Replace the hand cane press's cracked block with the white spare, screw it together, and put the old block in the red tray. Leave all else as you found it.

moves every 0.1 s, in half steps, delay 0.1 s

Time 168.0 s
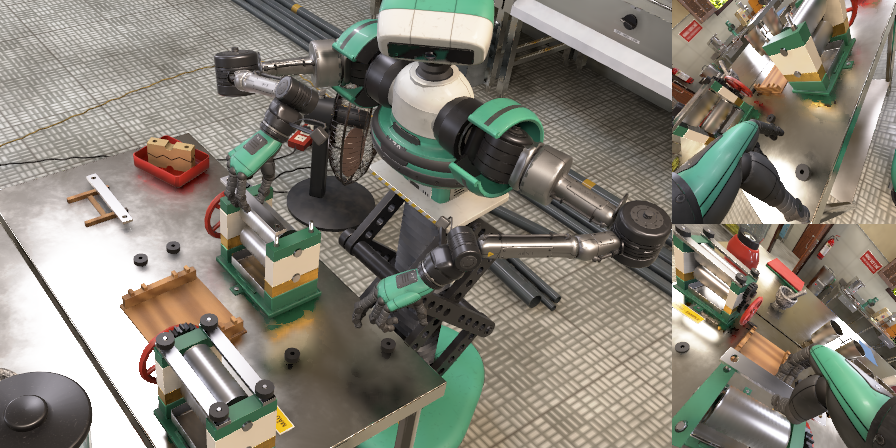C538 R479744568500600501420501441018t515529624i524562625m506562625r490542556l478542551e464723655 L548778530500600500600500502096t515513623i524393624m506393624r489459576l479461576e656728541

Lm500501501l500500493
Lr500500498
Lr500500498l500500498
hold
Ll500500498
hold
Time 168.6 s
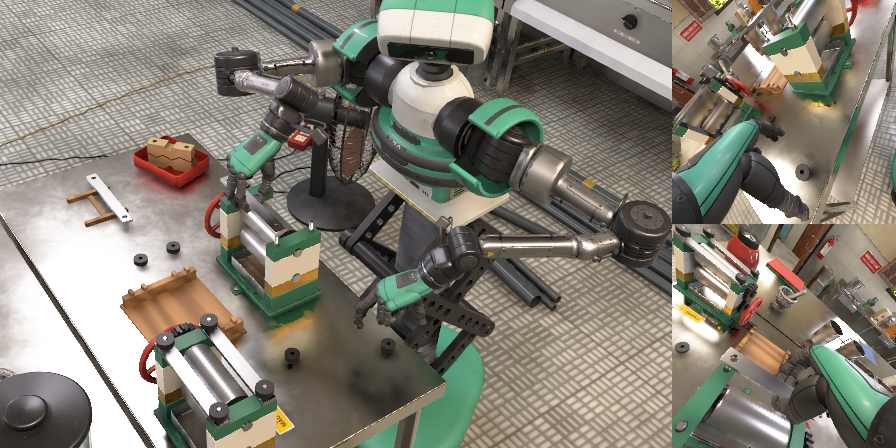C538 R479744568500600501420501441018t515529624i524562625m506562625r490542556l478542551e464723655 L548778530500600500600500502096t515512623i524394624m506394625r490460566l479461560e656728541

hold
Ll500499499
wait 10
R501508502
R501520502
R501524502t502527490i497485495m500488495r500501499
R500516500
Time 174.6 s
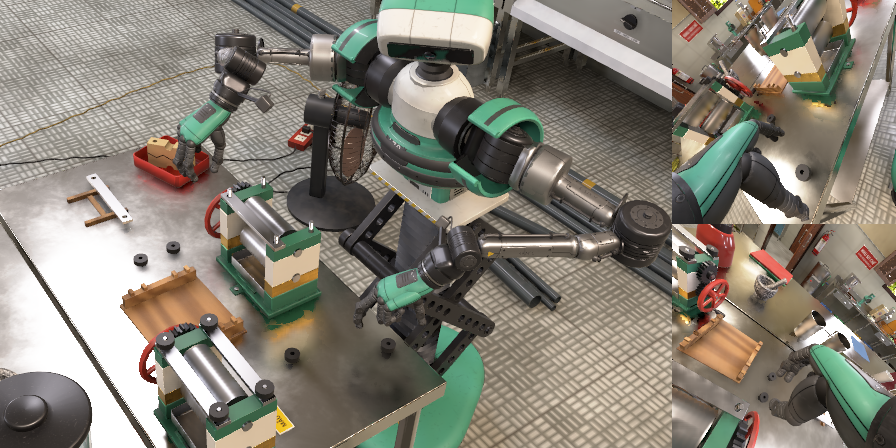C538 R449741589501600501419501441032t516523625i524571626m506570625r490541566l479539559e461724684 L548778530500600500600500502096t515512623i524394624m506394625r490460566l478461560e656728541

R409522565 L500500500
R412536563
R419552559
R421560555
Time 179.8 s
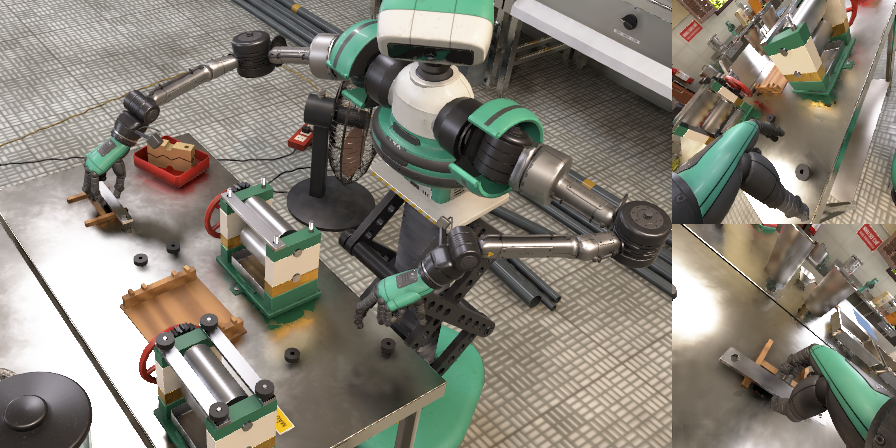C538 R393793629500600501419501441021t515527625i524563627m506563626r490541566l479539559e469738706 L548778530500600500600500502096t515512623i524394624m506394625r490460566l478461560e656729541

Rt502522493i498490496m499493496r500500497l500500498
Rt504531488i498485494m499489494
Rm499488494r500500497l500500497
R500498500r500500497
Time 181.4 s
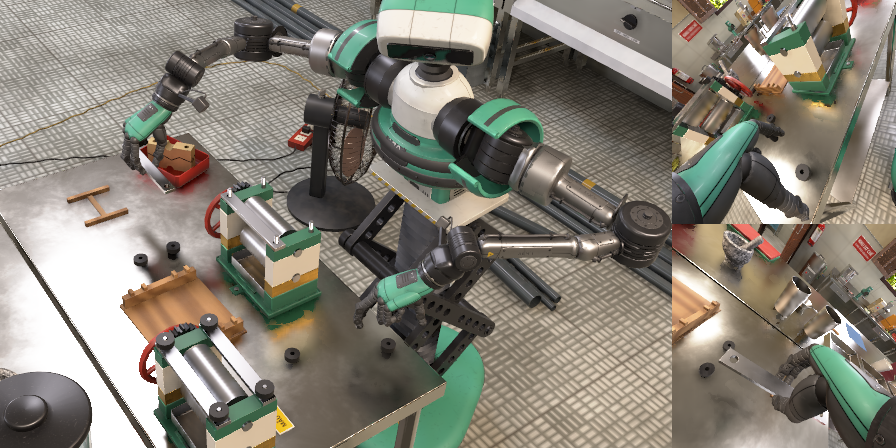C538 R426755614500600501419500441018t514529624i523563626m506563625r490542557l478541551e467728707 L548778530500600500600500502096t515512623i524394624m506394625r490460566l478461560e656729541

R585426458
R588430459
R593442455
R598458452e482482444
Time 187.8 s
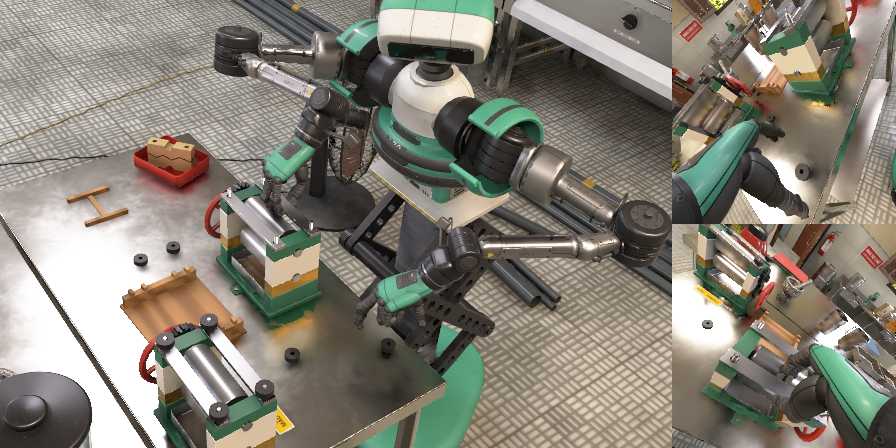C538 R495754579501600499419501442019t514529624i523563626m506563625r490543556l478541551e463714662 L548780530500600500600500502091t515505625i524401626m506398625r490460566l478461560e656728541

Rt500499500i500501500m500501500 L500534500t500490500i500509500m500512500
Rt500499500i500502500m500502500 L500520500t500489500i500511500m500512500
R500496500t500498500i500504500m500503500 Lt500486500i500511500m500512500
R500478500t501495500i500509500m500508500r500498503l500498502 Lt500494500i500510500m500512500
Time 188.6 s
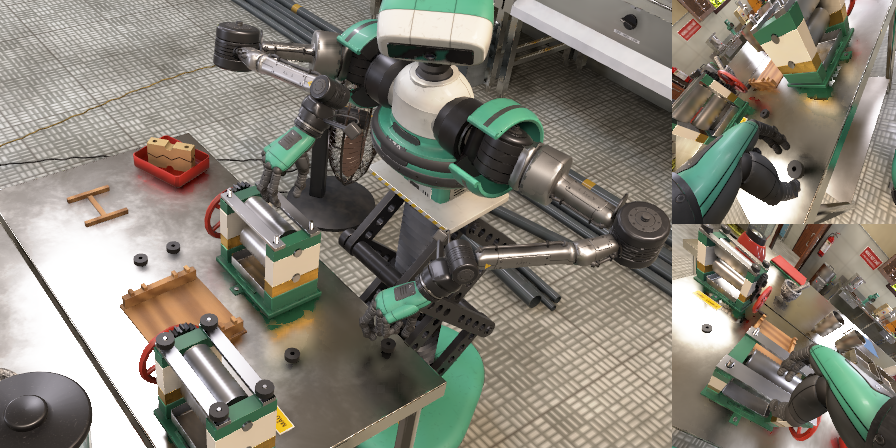C538 R494744579501600500420501441035t515522625i523572626m506571625r490540562l479539556e463709663 L548786530500600500600500502044t515483624i523425626m506423626r490460566l478461560e655728541

R409474500500464500500r500500502 Lt500489498i500507499m500506498r500500498l500500498
R384492502500456500500r500499503l501499502 Lt500499500i500500499m500501500r500501500l501500500
R380498503498454501500r500500502l501500502 Li500498500r500500501
R383506501498452501500r500500502 Ll500500501
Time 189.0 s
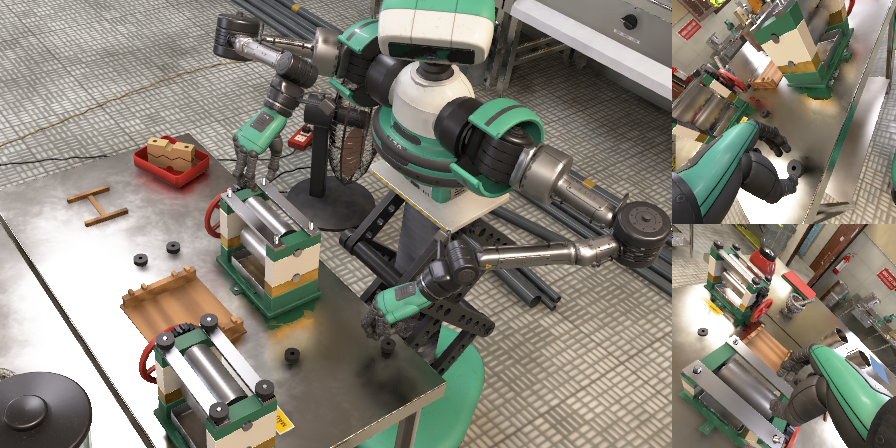C538 R476739580502600500437501423033t515522625i523571626m506571625r490540564l479539558e461713678 L548786530500600500600500502036t515478624i523428625m506427625r490460565l479461559e655729541

R387514500499450503500
R392534500499452503500l500500501
R397554501498452501500
R405572501498452501500e500534507
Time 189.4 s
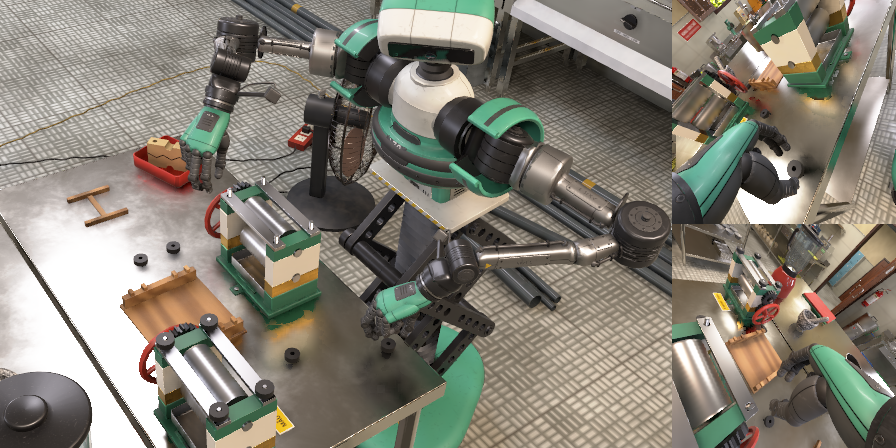C538 R453744580502600501466501406033t515522625i523571626m506571625r490540566l479539559e461720684 L548786530500600500600500502040t515481624i524426625m506426626r490460566l478461560e656729541

R409576500499452503500
R413578500499454503500
R415578499499454503500
R413580500499454503500
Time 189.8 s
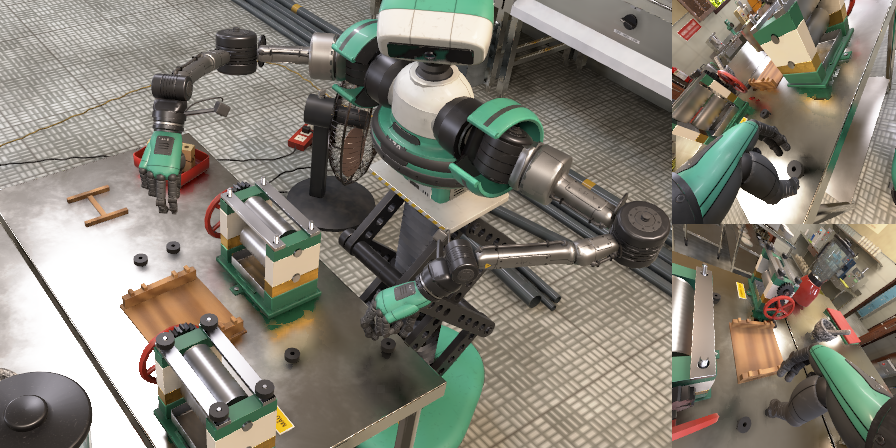C538 R435760580502600501499501400033t515522625i523571626m506571625r490540566l479539560e461727679 L548786530500600500600500502040t515481624i524426625m506426626r490460566l478461560e655729541

R419580501499456503500
R443588501499470503500
R471590500499484503500
R489576502501494502500
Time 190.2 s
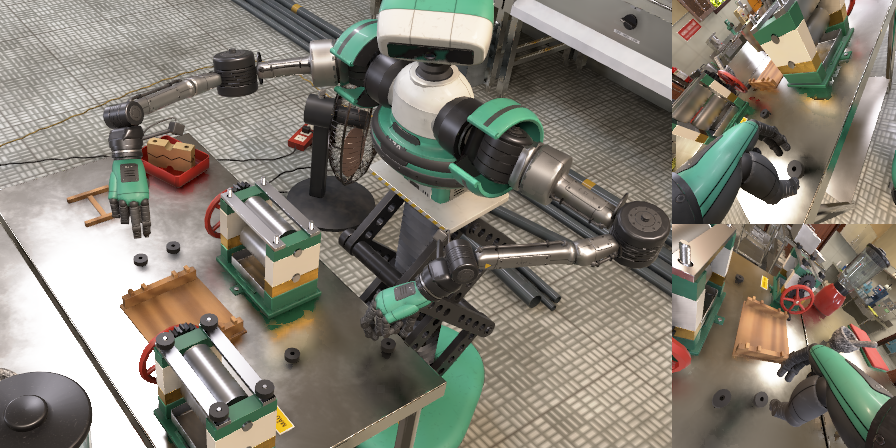C538 R421780580501600500525500403033t515522625i523571626m506571625r490540566l479539560e462734667 L548786530500600500600500502040t515481624i524426625m506426626r490460566l478461560e655729541

R497554502
R498528501
hold
hold
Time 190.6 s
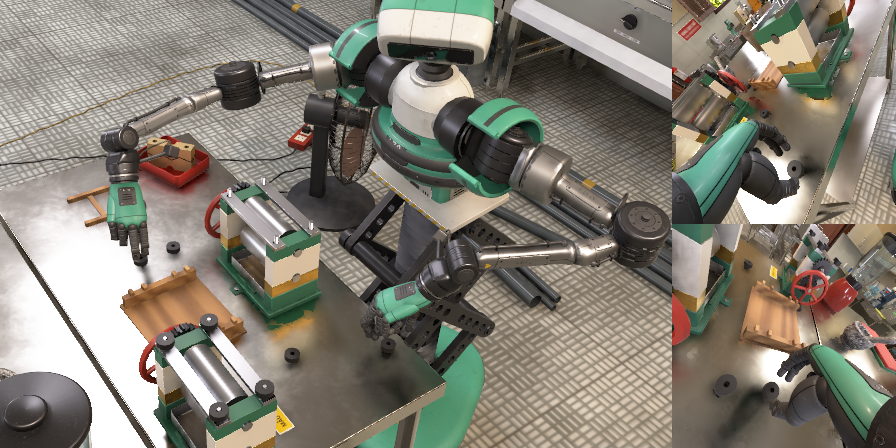C538 R420787580501600501526501404033t515522625i523571626m506571625r490540566l479539560e463737666 L548786530500600500600500502040t515481624i524426625m506426626r490460566l478461560e655729541

hold
R501516502t500497500i500504500m501503500 L503516498
R501532502e501506502 L506532494
R502538499m500503500 L504538495
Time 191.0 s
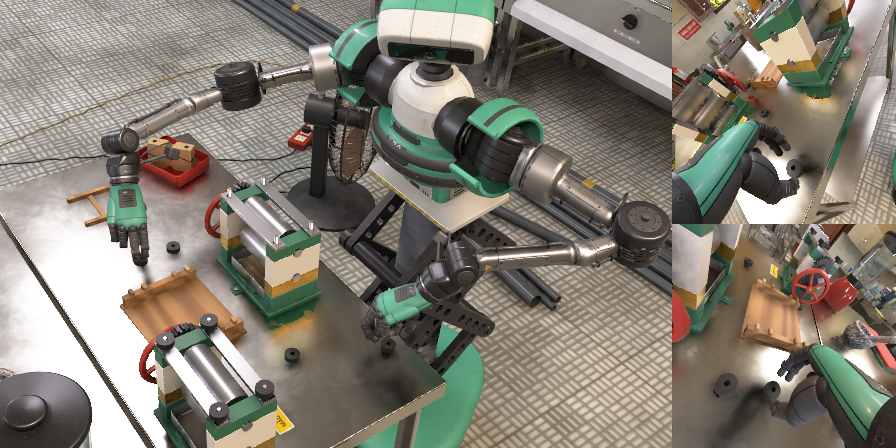C538 R420790580501600501526501403038t515520625i523574626m507573625r490540566l479539560e463738666 L548789529500600500600500502040t515481624i524426625m506426626r490460566l478461560e655729541

R499530498 L501530497
R500518500 L502518499
R501506502
L501500502
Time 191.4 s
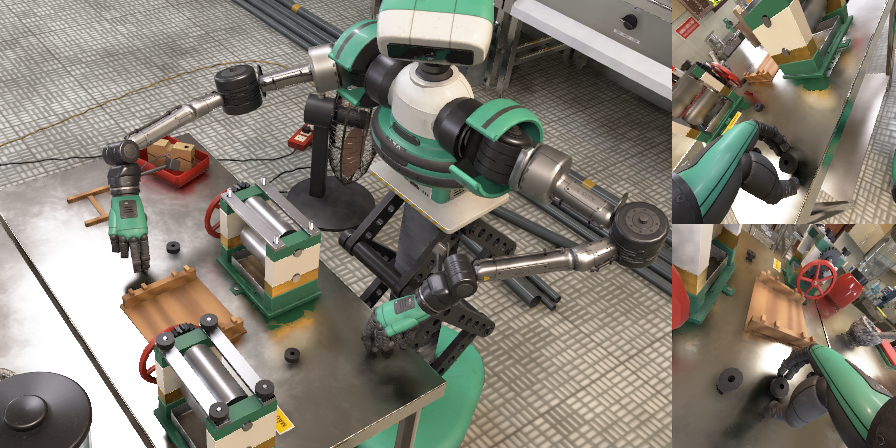C538 R420794580500600501526501403040t515520625i523574626m506575625r490540566l479539560e464739665 L548793529500600500600500502040t515481624i524426625m506426626r490460566l478461560e655728540

hold
Rt500504500i500497500m500498500 Lt500496500i500503500m500503500
Rt500506500i500491500m500492500 Lt500494500i500509500m500505500
Rt500506500i500495500m500490500 Lt500494500i500505500m500505500
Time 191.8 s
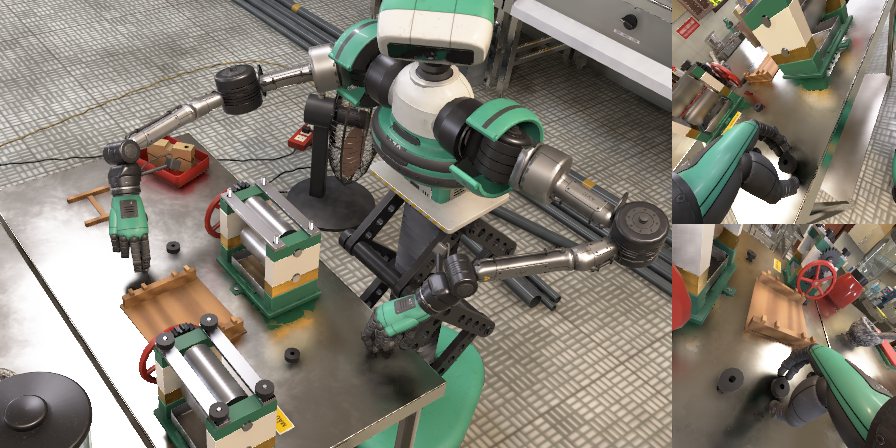C538 R420794580500600501526501403033t515523625i523571626m506572625r490540566l479539560e464739666 L548793529500600500600500502034t515478625i524430626m506429626r490460566l478461560e655728540

Rt500505500i500494500m500495500 Lt500495500i500506500m500505500
Rt500505500i500496500m500496500 Lt500496500i500504500m500505500
Rt500504499i500497499m500498499 Lt499500500i500501500m500501500
Rt501508498i500496499m500496499r500501498l500501498 Lt500494499i500503499m500503499r500500499l501500499
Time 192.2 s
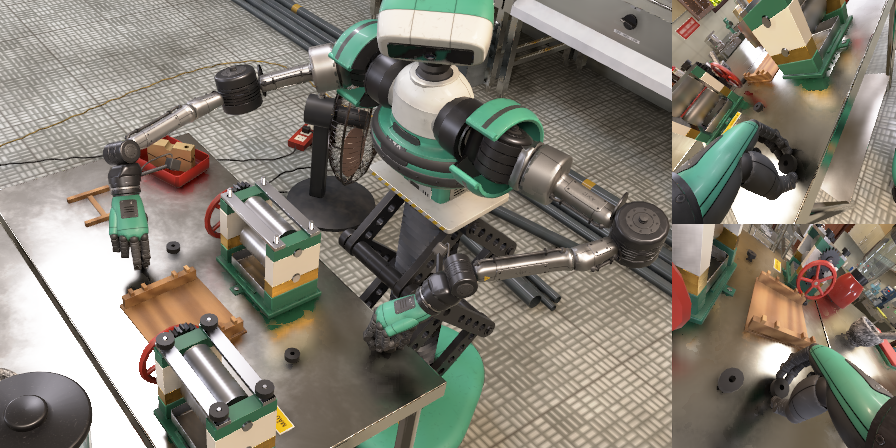C538 R420794580500600501526501403024t515527625i524566625m506565625r490540566l479539560e464739666 L548793529500600500600500502025t515474625i524434626m506433626r490460566l478461560e655728540

Rt501512496i499495498m500495498r500500497l501500497 Lt501489497i499505498m500504498r500500497l501500497
Rr500500497l501500497
Rt501512497i499492498m500494498r500500497l501501497 Lt501489497i499505499m500505498r500500497l501500497
R500496500r500500497l501500498 L500496500r500500497
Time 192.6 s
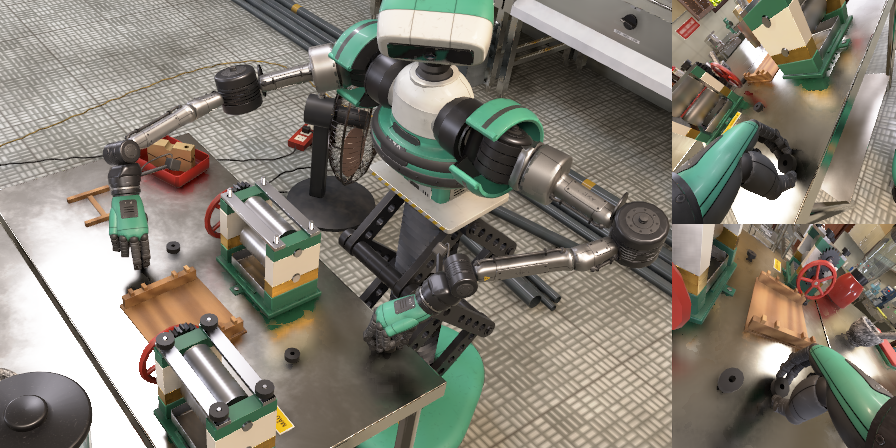C538 R420794580500600501526501403022t515528624i524566625m506565625r490540562l479540555e464739666 L548793529500600500600500502022t515471624i523435625m506434625r490460563l479461556e655728540

R500480500t501512497m500493498r500500497l500500498 L500480500t501489497i499507498m500506498r500500497l500500498
R503460501500498500500t501513497r500500497l500500498 L500462500r500500497l500500498
R510436501500486500500l500500498 L500450500t501488497m500507498r500500497l500500498
R519418504498472501500t501514496r500501497l500501498 L500446500l500499498
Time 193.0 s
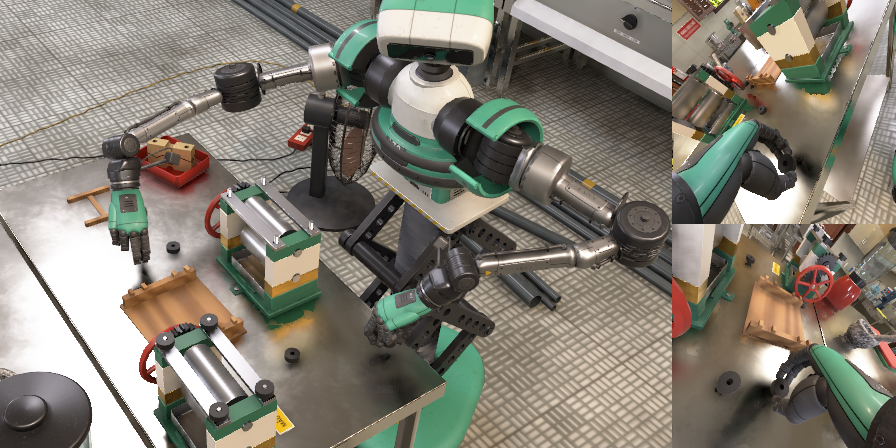C538 R421787580500600501530501404021t515528624i524565625m506564625r491540559l479540553e463737666 L548787529500600500600500502022t515472624i523436625m506435625r490460559l479461554e656728541

R531406503500458500500t501515496i499492498 L500444500t501487497r500499498l500499498e503506505
R539402505500448500500t502516496l500501499 L498442501e505510504
R543398503500442500500t502517495m500493497r499501499l500501499 L500442500t501486496r500499498l500499499
R542398506500442500500t502516495 L500444500r499499499l500499499
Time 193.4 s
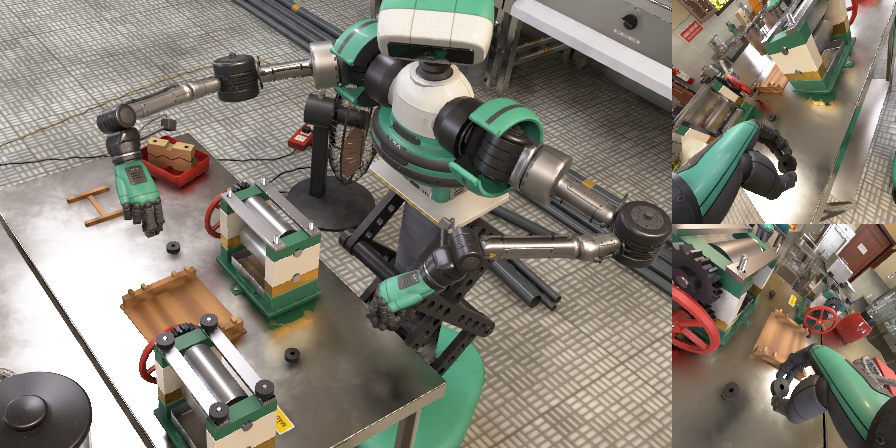C538 R428768581500600500560500420021t515529624i524565625m506564625r490541557l479541552e463729662 L548775529500600500600500502022t515472624i523436625m506435625r490459557l479459552e656730542

R544398505502442499500 L500444500t501485496i499507498r499499499
R544400505502440499500i498491497r500502499 L498442501501500502500m500507497r500499499l500499499
R544398505502440499500 L492436503501494502500r500498499
R544402505502442499500 L486428504500486500500t502485496
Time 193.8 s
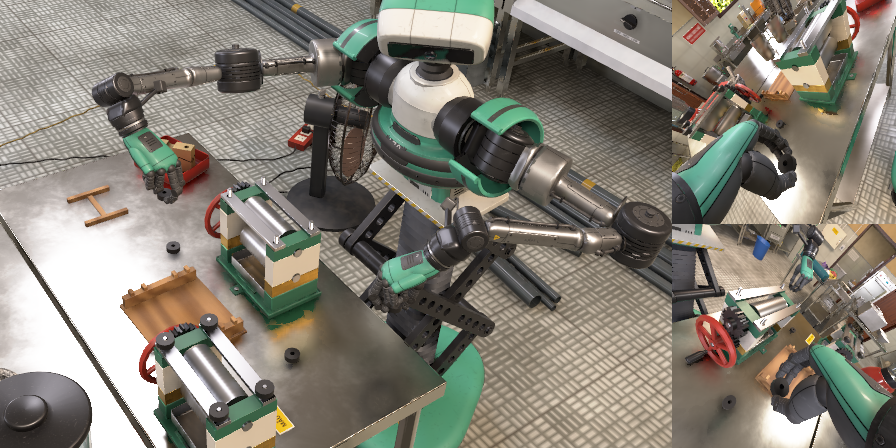C538 R438744582500600500589500455021t515528624i523565625m507564625r490543556l478541551e466718651 L548761529499600500600501505022t515472624i523436625m506435625r490457556l478458551e655729541

R545422503502448499500e528434455 L475430509500476500500
R548444504502454499500e520434480 L468434514500466500500t502484495i499508498m499508497
R548456507502458499500e517432493 L463438517500462500500
R564474510502454499500e507448517 L449432521500452500500
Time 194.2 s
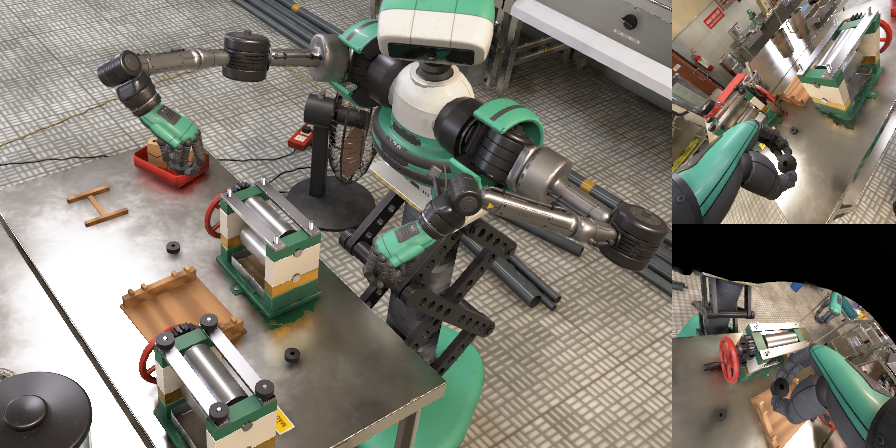C538 R446734583500600500599500483021t515528624i523565625m507564625r490543556l478541551e470704645 L542750532499600500597501525021t516471624i524435625m506435625r490457556l478458551e649724534

R586498510500450500500e492476534 L434428527500442500500
R591526511502450499500e485502536 L417438534500436500500
R578542509501454497500e487512520 L404456540502434499500e347402446
R549550506501470497500 L396478545502434499500e331404466
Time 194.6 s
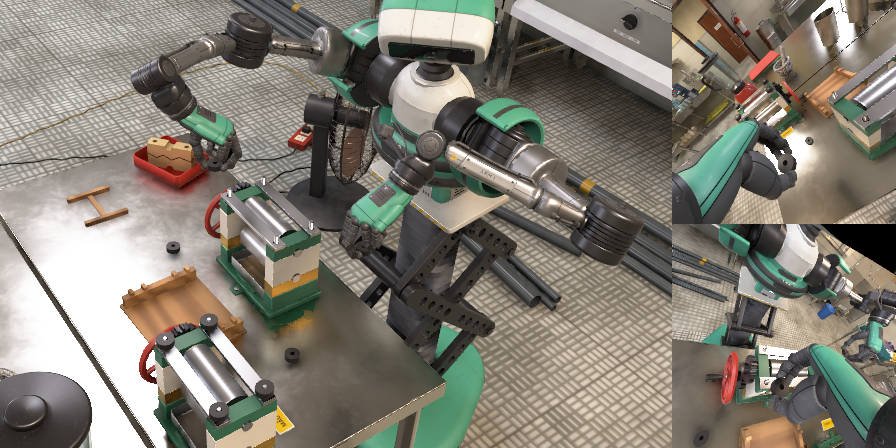C538 R463737585500600501599500517021t515528624i523565625m507564625r490543556l478541551e468702651 L527738538500600500578500563021t516471624i524435625m505435625r490457556l478458551e624709521

R523544502499486498500 L394490546499436498500e323412490
R506528501 L394500546498438501500e324430513
L394500546498438501500
L402504543500442500500t500485496e348452550
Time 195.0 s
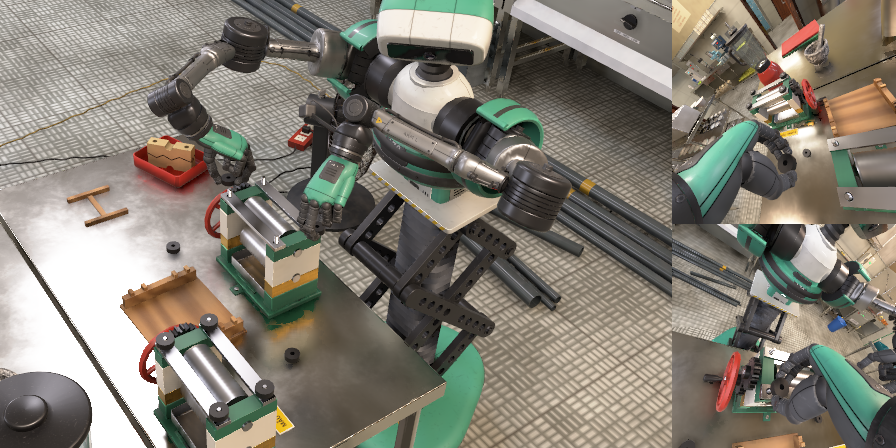C538 R466743585500600500597499523021t515528624i523565625m507564625r490543556l478541551e467705652 L503737549501600500538500593021t516471624i524435625m505435625r490457556l478458551e588693522

L412512541500448500500e371458562
R503500501 L441522527498466501500e416478546
L471534514498484501500e458498520
L494528502
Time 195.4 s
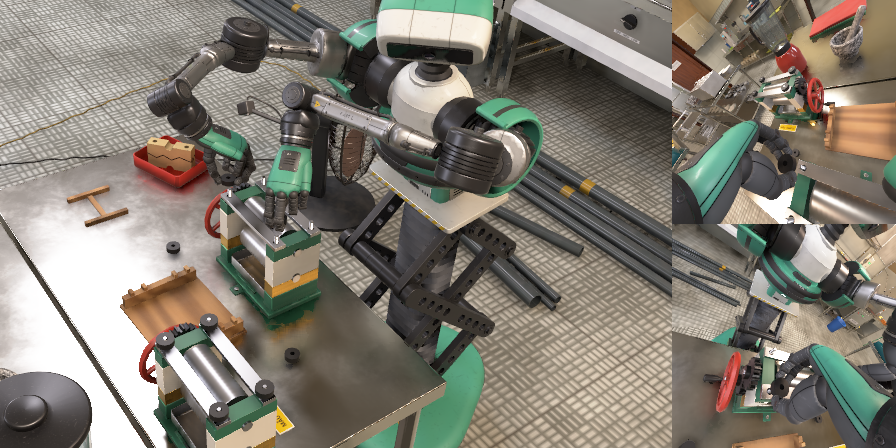C538 R466743585501600500597499523021t515528624i523565625m507564625r490543556l478541551e467705652 L492742553502600500518500598021t515471624i524436625m505435625r490457556l478458551e569689531

hold
L503502501501500502500
hold
hold
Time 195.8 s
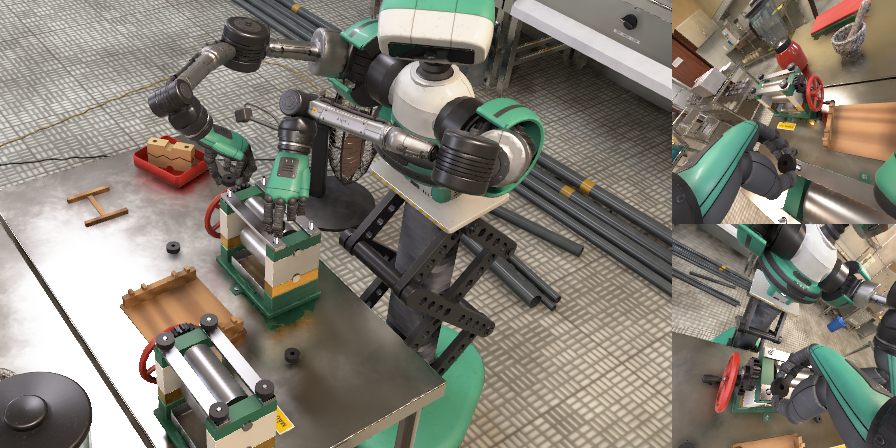C538 R466743585501600500597499523021t515528624i523565625m507564625r490543556l478541551e467704652 L493743553500600500517500599021t515471624i524436625m505435625r490457556l478458551e569689531

hold
hold
R503504501 L500504500
R504510499 L499510498
R503512501 L499512498
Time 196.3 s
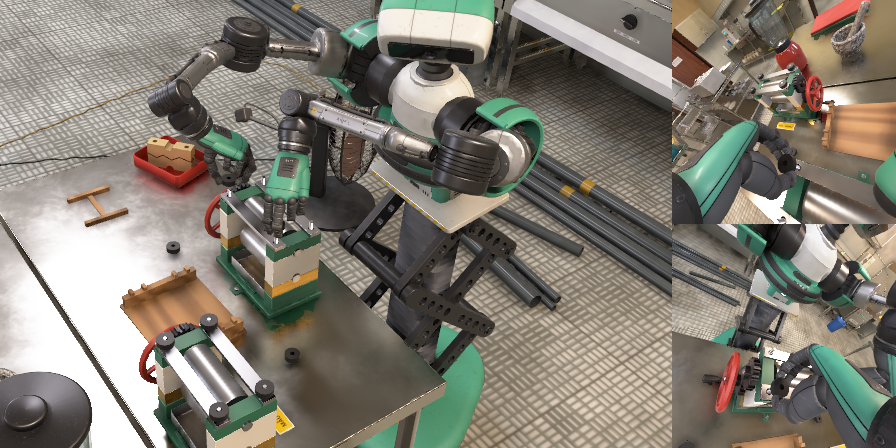C538 R467744585501600500597499523021t515528624i523565625m507564625r490543556l478541551e467705653 L492744553500600500517500598021t515471624i524436625m505435625r490457556l478458551e569689531

R501510502 L500510500
R501508502 L500508500
R500508500 L500508500
R500506500 L500506500
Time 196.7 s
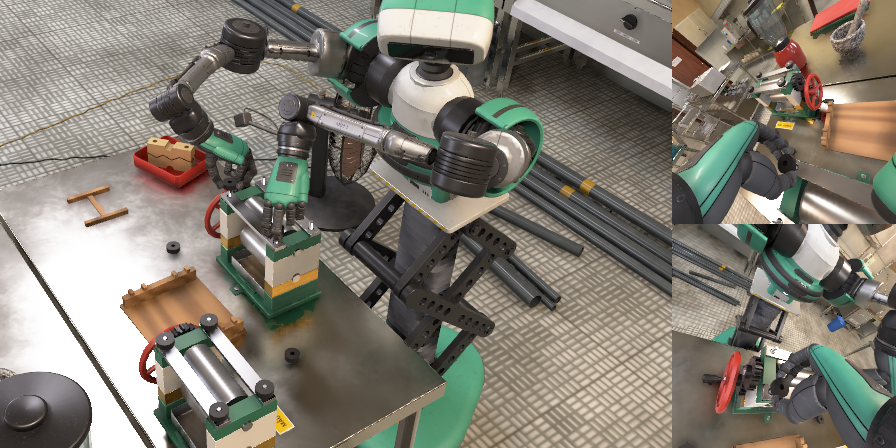C538 R467746585501600500597499523021t515528624i523565625m507564625r490543556l478541551e466706653 L492746553501600500517500598021t515471624i524436625m505435625r490457556l478458551e568690531

R500506500 L500506500
R500504500 L500504500
hold
hold
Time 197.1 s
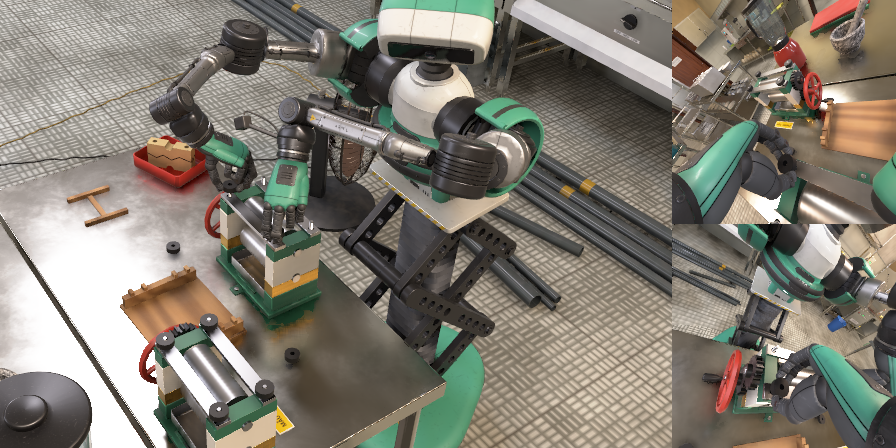C538 R467747585501600500597499523021t515528624i523565625m507564625r490543556l478541551e466706653 L492747553501600500517500598021t515472624i524436625m505435625r490457556l478458551e568691531

hold
R501504502t502521493i499489497m499490496 L501504502t502480493i499509497m500509496
R501510502t503523493i499488497m499489496 L501508502t502479493i499510497
R498510501500504500500 L501510502500506500500t502478493i499511497m500511496
R494506499500510500500t502522493 L501508502500514500500t502477493i498512497
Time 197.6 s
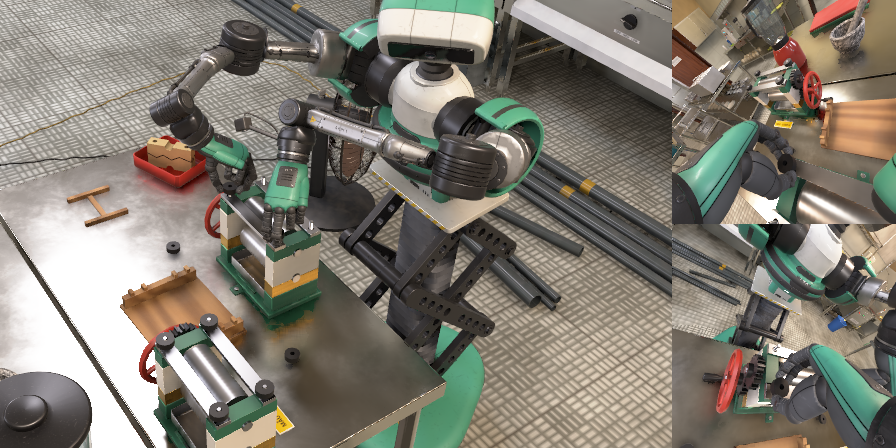C538 R466749585501600500598499522020t515529624i524565626m506564625r490543556l478541551e466707653 L492749553500600500519500598021t515471624i524436625m506435625r490457556l478458551e568691530

R497502499500524500500t502519494i498490497m500491496 L503504501500528500500
R498500501500542500500t502515496i498491498m500492497 L501500502500544500500t502480493i498511497
R497500502500566500500t502512497i499493498m500493497e484496563 L501502502500566500500t501483495i498509497m500509497e558510471
R497502502500584500500t502511497m499494498 L503502501500586500500t500486496i498508498m500508498
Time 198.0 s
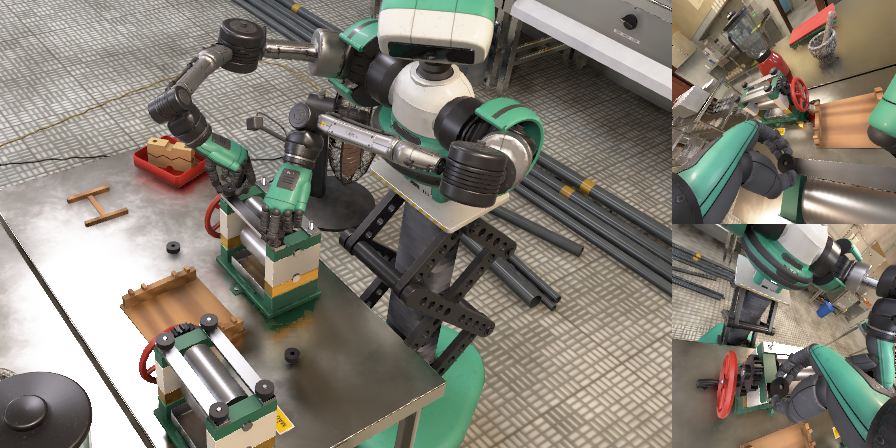C538 R466749585501600501600499495021t515529624i524566626m506564625r490543556l478541551e464707660 L493749553500600500547500588021t516471624i524436625m506434625r490457556l478458551e575693526

R498500504500594500500t501509498i499494498m499495498e486492595 L503500501500598500500t500488496i499507498m501507498
R498500504500596500500 L502500499500600500500t500489497i499507498
R499500503498598501500t502511497i499493498m500494498e500484594 L502502499500600500500t499490497m500506498
R499500503498598501500t502513496i499491497m500493497 L502502499502600499500
